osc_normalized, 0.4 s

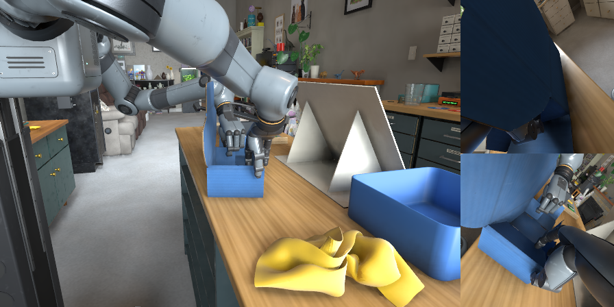R 479 -137 870, -3 2 -100, 23 97 1, 21, tips 11 30 122, 28 95 125, 6 41 65, -18 107 121. L 477 81 842, 1 -7 -100, -11 99 -7, 0, tips 16 -37 108, 24 -50 109, 6 -45 63, -14 -43 56. Base. Camera 250 -754 1096, 25 93 -27, 96 -27 -1

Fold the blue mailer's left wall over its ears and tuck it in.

[0.000, 0.000, 0.000, 0.000, 0.000, 0.000, 1.00, 0.000, 0.000, 0.000, -0.008, -0.097, -0.012, 0.000, 0.000, 0.000, -0.001, -0.007, 0.010, 0.000, 0.000, 0.000, 0.000, 0.000, 0.000, 1.00, 0.000, 0.000, 0.000, 0.000, 0.000, 0.000, 0.000, 0.000, 0.000, 0.000, 0.000, 0.000, 0.000, 0.000, 0.000]
